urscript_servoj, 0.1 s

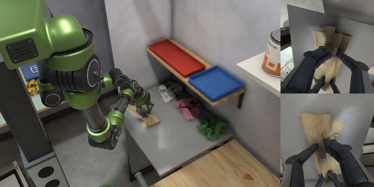R joints -44 6 86 -28 -62 -132, 450 76 935, 0 0 -100, -100 -6 0, 11, tips 0 -31 145, 12 -4 144, -12 -3 145. L joints -5 -14 106 -9 -52 -166, 441 201 936, 1 0 -100, 99 10 0, 6, tips 0 29 144, 12 5 144, -12 5 144. Torso joints 816. Base. Camera -50 -884 1997, 35 68 -64, 86 -50 -7
servoj([-0.7740, 0.0990, 1.4957, -0.4939, -1.0854, -2.3030]) # right
rq_move(233) # right
set_thumb([0.000, -0.031, 0.145]) # right
set_index([0.012, -0.004, 0.144]) # right
set_middle([-0.012, -0.003, 0.145]) # right
servoj([-0.0927, -0.2449, 1.8502, -0.1567, -0.9162, -2.8952]) # left
rq_move(243) # left
set_thumb([0.000, 0.029, 0.144]) # left
set_index([0.012, 0.005, 0.144]) # left
set_middle([-0.012, 0.005, 0.144]) # left
set_torso([0.816])
set_base([0.000, 0.000, 0.0000])

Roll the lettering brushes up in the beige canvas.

servoj([-0.7743, 0.1006, 1.4918, -0.4926, -1.0867, -2.3027]) # right
rq_move(255) # right
set_thumb([0.000, -0.027, 0.144]) # right
set_index([0.012, -0.006, 0.143]) # right
set_middle([-0.012, -0.006, 0.144]) # right
servoj([-0.0923, -0.2439, 1.8458, -0.1559, -0.9188, -2.8953]) # left
rq_move(247) # left
set_thumb([0.000, 0.028, 0.144]) # left
set_index([0.012, 0.006, 0.144]) # left
set_base([0.000, 0.000, -0.0002])
